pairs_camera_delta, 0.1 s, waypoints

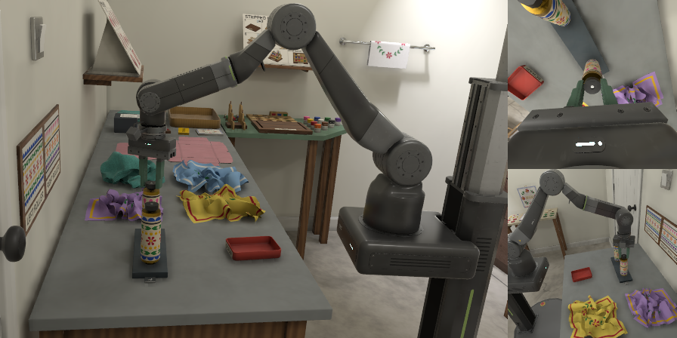R -262 35 1318, -8 96 28, -96 -14 23, 31. Base. Camera 592, 8 -96 -28

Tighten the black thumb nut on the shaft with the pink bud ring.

position x=-1 y=+0 z=+1 rotation rx=-2.7 ry=+31.9 rz=+9.4 grip=-10 | base forward=+0 left=+0 turn_left=+0.0
